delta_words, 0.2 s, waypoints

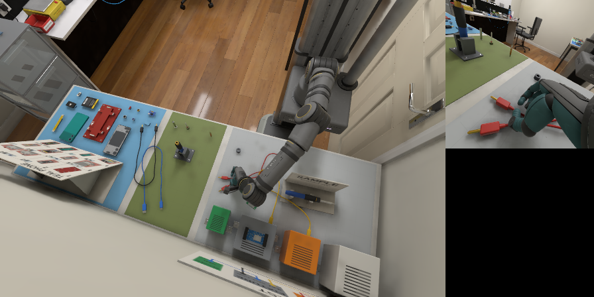R -23 885 224, -44 90 -3, 13 10 99, 3, tips 15 27 90, 15 50 91, 6 37 62. Base. Camera 900, -6 92 38, 100 7 0

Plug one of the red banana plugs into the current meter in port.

R left 6 down 13 tipaway 0 close 3t500502501i500500501m499500500 B500500500
